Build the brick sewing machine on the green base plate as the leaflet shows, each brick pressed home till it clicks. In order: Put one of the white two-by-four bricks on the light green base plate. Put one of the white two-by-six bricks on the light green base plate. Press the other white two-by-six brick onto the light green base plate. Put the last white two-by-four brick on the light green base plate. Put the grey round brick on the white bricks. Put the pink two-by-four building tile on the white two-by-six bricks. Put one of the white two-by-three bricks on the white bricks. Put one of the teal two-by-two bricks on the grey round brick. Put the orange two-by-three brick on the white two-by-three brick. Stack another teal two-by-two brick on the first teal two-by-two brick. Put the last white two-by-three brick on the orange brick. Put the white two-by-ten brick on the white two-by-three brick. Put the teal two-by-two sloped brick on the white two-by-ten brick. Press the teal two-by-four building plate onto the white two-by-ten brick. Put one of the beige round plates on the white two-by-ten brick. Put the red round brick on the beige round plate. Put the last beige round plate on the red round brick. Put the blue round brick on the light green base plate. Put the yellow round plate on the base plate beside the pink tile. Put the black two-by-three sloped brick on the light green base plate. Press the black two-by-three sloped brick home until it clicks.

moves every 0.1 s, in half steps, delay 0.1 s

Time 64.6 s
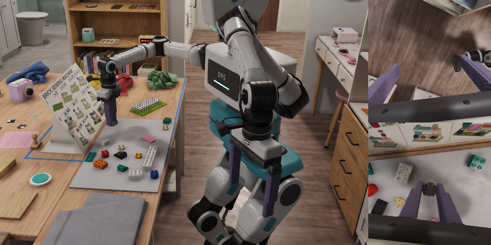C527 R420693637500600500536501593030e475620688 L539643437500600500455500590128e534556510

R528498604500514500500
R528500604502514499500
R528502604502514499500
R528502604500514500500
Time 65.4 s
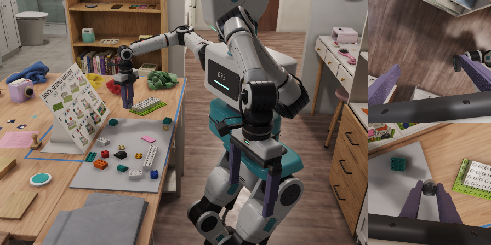C527 R434694685500600499556500583030e507612705 L539643437500600500455500590128e534556510

R527522595500512500500
R523528583503510500500
R516530558503506500500
R507526530
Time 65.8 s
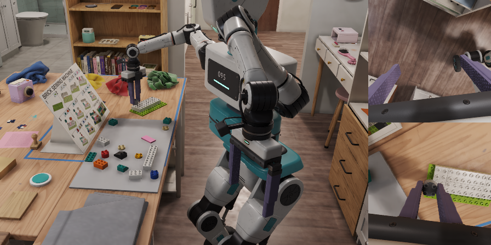C527 R439698703500600499562500578030e512610706 L539643437500600500455500590128e534555509

R501516512
hold
hold
hold
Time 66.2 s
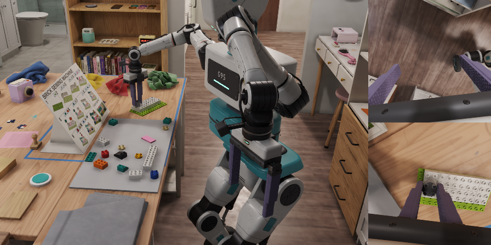C527 R440702707500600500563500578030e512610706 L539643437500600500455500590128e534555509

R502504499
R502508499
R502512499497500500500
R502514499
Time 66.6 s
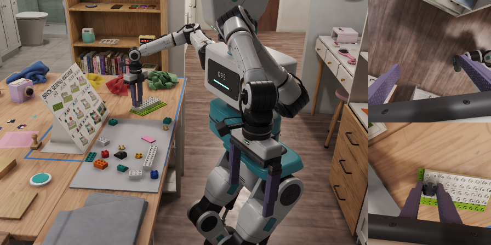C527 R440703706500600499563501578030e511610706 L539643437500600500455500590128e534555510

R502518499500500500500
R502522499
R502518499
hold
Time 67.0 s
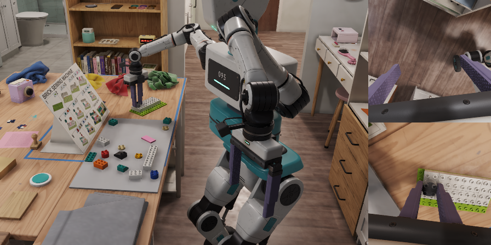C527 R440704706499600500563501578030e511610706 L539644437500600500455500590128e534555510

hold
R500508500
R500500500500500500510
R500498500
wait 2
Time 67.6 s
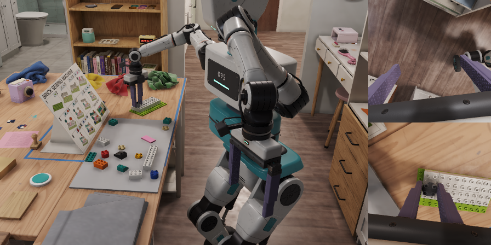C527 R440704706499600500563501578040e512610706 L539644437500600500455500590128e534556510

R500498500
R500486497
R502468493500500500536
R506450481500492500500
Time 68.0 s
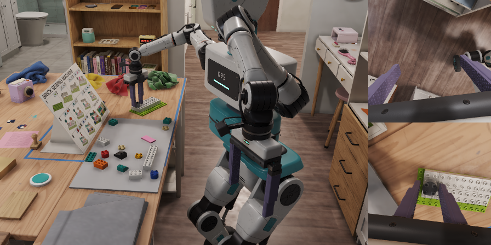C527 R441701706500600500563501578051e513610707 L539643437500600500455500590128e534555510

R509440466500480500500e522496503
R512446453500470500500e520498503
R515458444500466500500e514498502
R516470438499464498500e508498501
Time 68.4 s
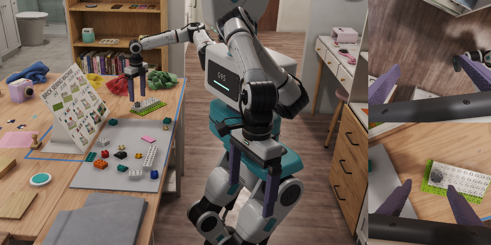C527 R443690698499600500549501587076e517609707 L539643437500600500455500590128e534556510

R518480434499462498500e500502500
R518486431499462498500e497500500
R518490431500462500500e494502499
R520496430500462500500
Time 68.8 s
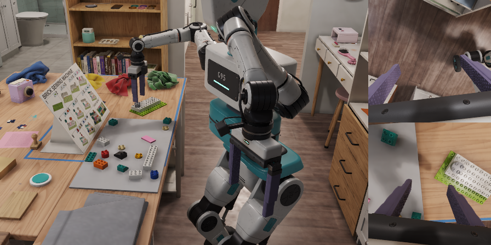C527 R446685685499600500527500596076e518609707 L539643437500600500455500590128e534556510

R518498431499464498500
R518502431499464498500
R517504430500464500500
R517506430500462500500
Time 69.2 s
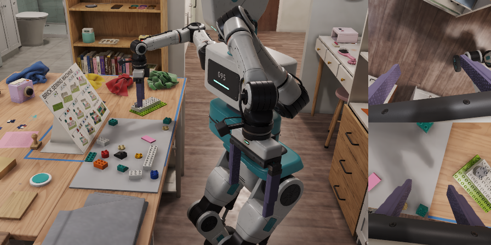C527 R450685668500600500495500600076e514609707 L539643437500600500455500590128e534556510

R518508431499462498500
R519512433499462498500
R517514432500464500500
R517516432500464500500
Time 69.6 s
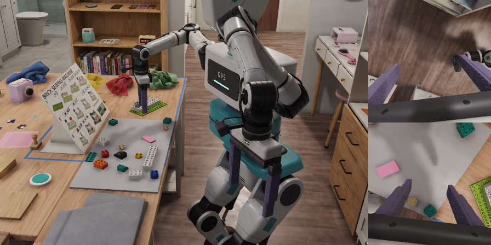C527 R454687653500600500467500594076e506611705 L539643437500600500455500590128e534556510

R517518432499462498500
R518520434497462500500
R518522434498464501500
R519530436500466500500
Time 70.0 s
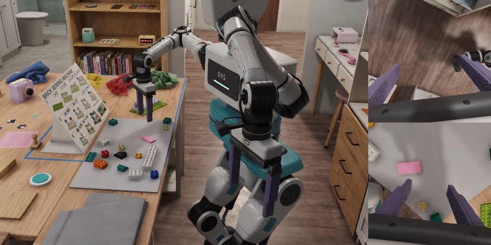C527 R458691638500600500442500581076e495614701 L539643437500600500455500590128e534556510

R515534441500470500500
R510534457500480500500
R506528475
R503516490
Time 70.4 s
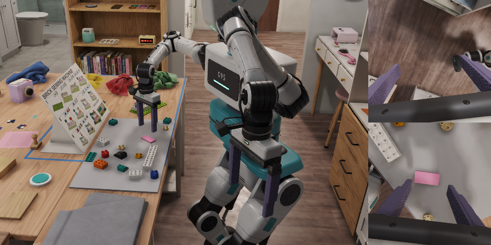C527 R461698627500600501427499569076e486618696 L539643437500600500455500590128e534556510

hold
R500500500
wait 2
R500504500
R500512500
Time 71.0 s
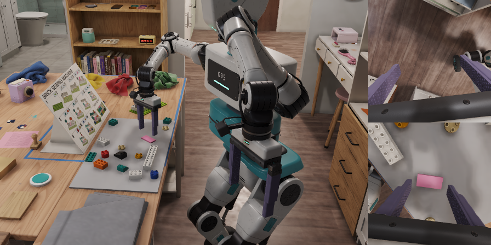C527 R461700626500600500428500569076e486618696 L539643437500600500455500590128e534556510

R500522500
R500530500
R500534500
R500532500
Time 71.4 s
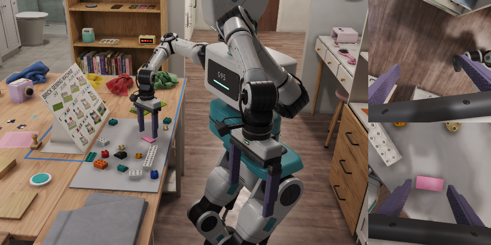C527 R461705626500600500428500569076e484620695 L539643437500600500455500590128e534556510

R500524500
R500514500
R500506500
R500502500
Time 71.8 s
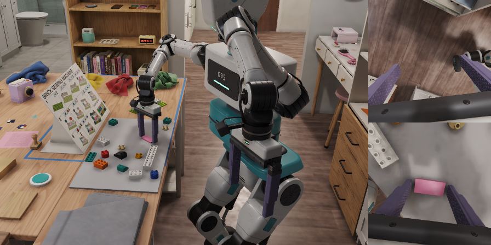C527 R461709626500600500428500569076e484621695 L539643437500600500455500590128e534556510

hold
R500500500500500500460
R500500500500500500460
R500500500500500500460
hold
R500500500500500500460
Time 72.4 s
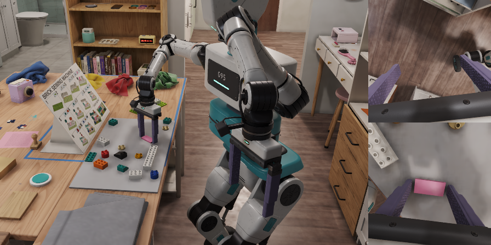C527 R461710626500600500428500569063e484621695 L539643437500600500455500590128e534556510

R500500500500500500490
R500500500500500500490
R500500500500500500490
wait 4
R499488508
R497474520
R494464545
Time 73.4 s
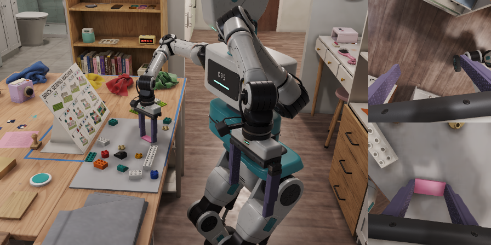C527 R460708628500600500428500569063e486619696 L539643437500600500455500590128e534556510

R490460570499498498500
R486462588e581464541
R485466599500498500500e587472535
R486472604e583476527
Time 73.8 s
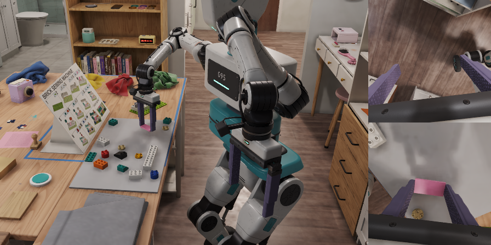C527 R458700644500600499427501568063e503612704 L539644437500600500455500590128e534556510

R486476604502498499500
R484478605503496500500
R484482605503496500500
R484486605e545488506
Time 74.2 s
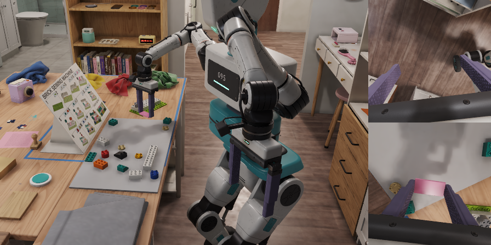C527 R455695664500600499426500567063e514608707 L539643437500600500455500590128e534556510

R484490605500498500500e532494503
R485494606500496500500e524498502
R485498606503496500500e516500501
R484504605503496500500e506502501
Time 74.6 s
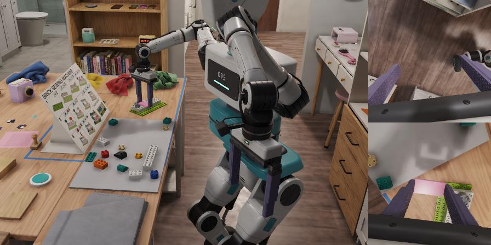C527 R452692690500600499424501565063e523606708 L539644437500600500455500590128e534556510

R483514603e496508501
R484530592501498502500
R488542577
R492542549
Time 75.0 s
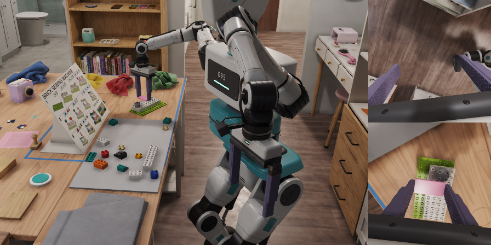C527 R449696709500600499423501564063e521607708 L539643437500600500455500590128e534556510

R496534521
R498520504
R500506500
hold
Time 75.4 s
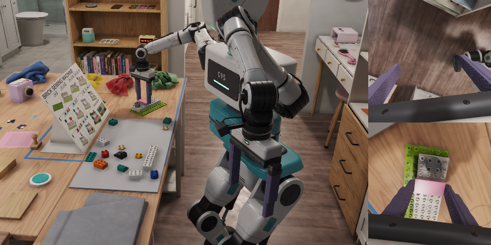C527 R448703716500600500423500563063e518609707 L539643437500600500455500590128e534556510

hold
R500504500502498499500
R498508501
R497508500
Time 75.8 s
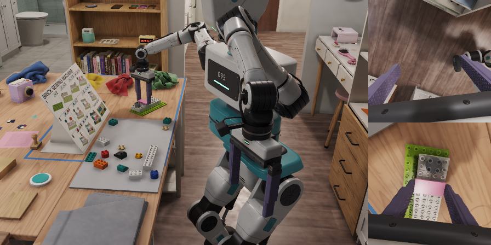C527 R448703715500600500422500563063e518609707 L539643437500600500455500590128e534556510

R499508498
R500510500
R501512502
R501516502500500500500
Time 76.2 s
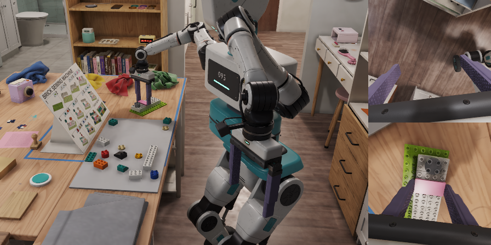C527 R448704715500600501422499563063e517609707 L539644437500600500455500590128e534556510

R501522502
R500524500
R500528500
R500528500
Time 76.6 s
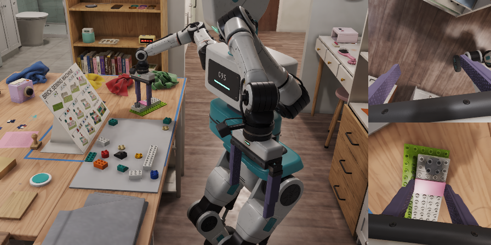C527 R448705716500600501422499563063e517609707 L539644437500600500455500590128e534556510

R500532500
R500534500
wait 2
R500516500
R500502500500500500500
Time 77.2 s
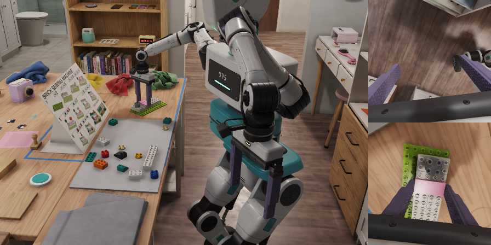C527 R448705716499600501422499563063e517609707 L539644437500600500455500590128e534556510

R500498500
R500498500500500500510
R500498500500500500508
hold
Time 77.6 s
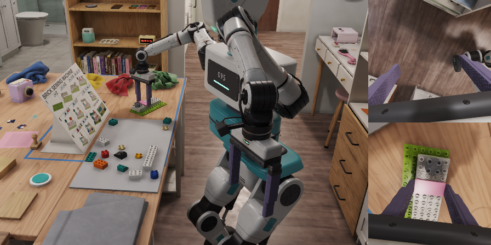C527 R448705716499600501422499563063e517609707 L539643437500600500455500590128e534556510

hold
hold
hold
R499498498
R499488496
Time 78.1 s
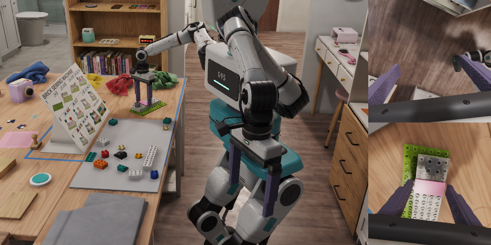C527 R448705716499600501422499563071e517609707 L539643437500600500455500590128e534556510

R496472488500500500489
R486458465
R479452438
R471458419500498500500
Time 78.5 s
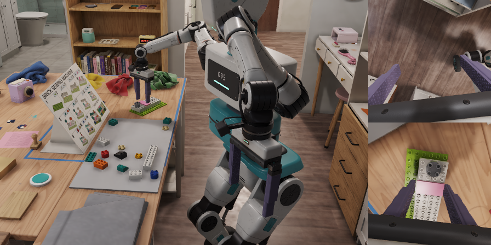C527 R446698710499600501422499563060e518607707 L539643437500600500455500590128e534556510

R467468407
R464478399499498498500
R464484399499498498500
R463490398499498498500
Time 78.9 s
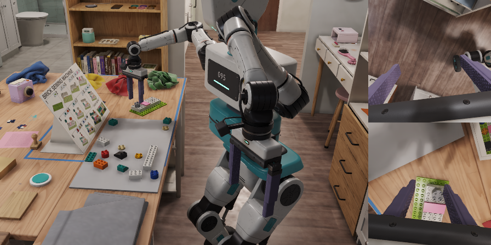C527 R438691690499600501421499562060e509609706 L539643437500600500455500590128e534556510

R463492398499496498500
R463496398
R463500398
R463502398498498501500
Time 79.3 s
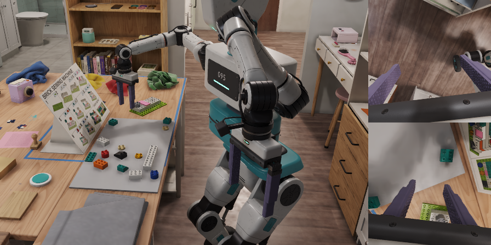C527 R430690667500600501420500560060e494614701 L539643437500600500455500590128e534556510

R463504398498496501500
R463508398
R464510399500498500500e425520444
R462514401
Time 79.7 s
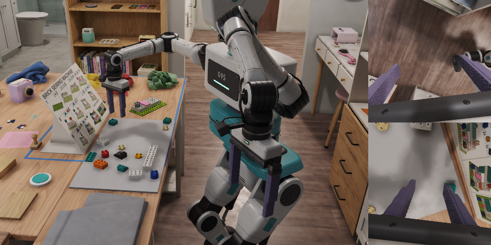C527 R423691648500600501419500559060e482619693 L539643437500600500455500590128e534556510

R462516401498498501500
R466526405
R469528416498498501500
R481528442
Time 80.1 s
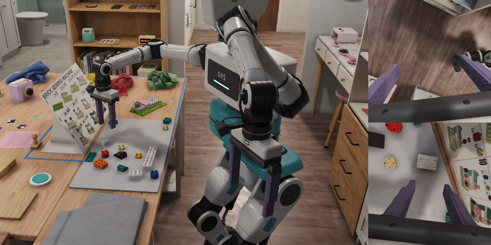C527 R415695626500600500418500558060e467623679 L539643437500600500455500590128e534556510

R490526470
R494516489
hold
hold
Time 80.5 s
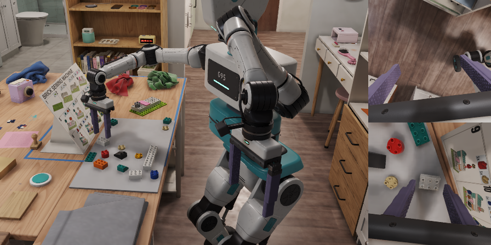C527 R412700618500600500418500557060e463626672 L539643437500600500455500590128e534556510

hold
R501504502
R501510502
R500518500
R500524500
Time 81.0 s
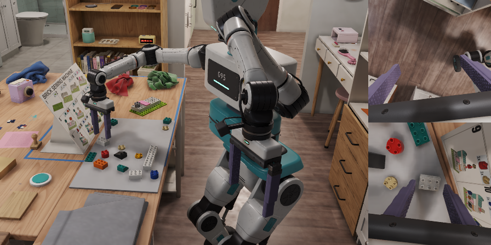C527 R412701618500600500418500557060e463626673 L539643437500600500455500590128e534556510

R500528500500498500500
R500528500
R500520500500500500500
R500512500
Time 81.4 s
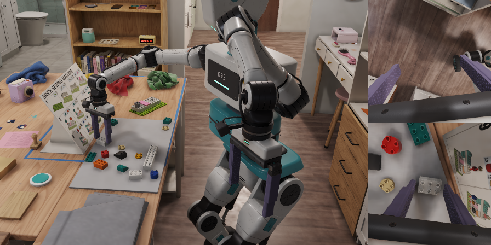C527 R412707618500600500418500557060e463628672 L539643437500600500455500590128e534556510

hold
hold
R500500500500500500460
R500500500500500500460
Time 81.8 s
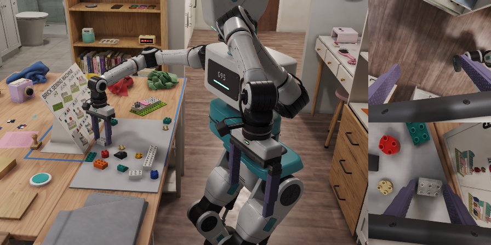C527 R412708618500600500418500557060e463629672 L539643437500600500455500590128e534556510

R500500500500500500460
R500500500500500500460
R500500500500500500490
R500500500500500500490
R500500500500500500490
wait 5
R503488508
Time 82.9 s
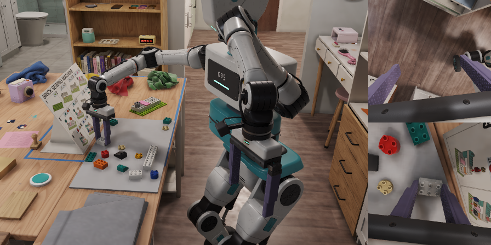C527 R412708618500600500418500557047e463629672 L539643437500600500455500590128e534556510

R508476521
R521470547500508500500
R530470570500518500500
R534474582499528498500
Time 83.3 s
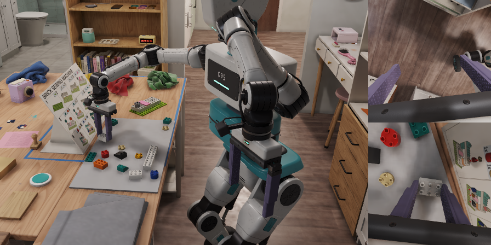C527 R415703625499600500420499560047e469625680 L539644437500600500455500590128e534556510

R534478582500536497500
R534482582500538497500
R534484582502538499500
R534486582500538500500
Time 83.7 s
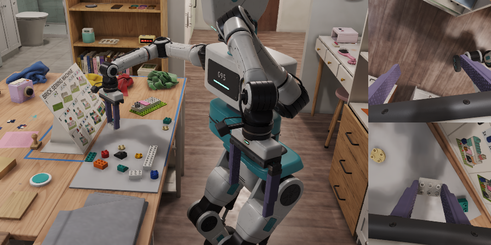C527 R422698643500600500439500579047e481620693 L539643437500600500455500590128e534556510

R534488582500538500500
R534488582499538498500
R534490582500538497500
R534492582502538499500e560480530
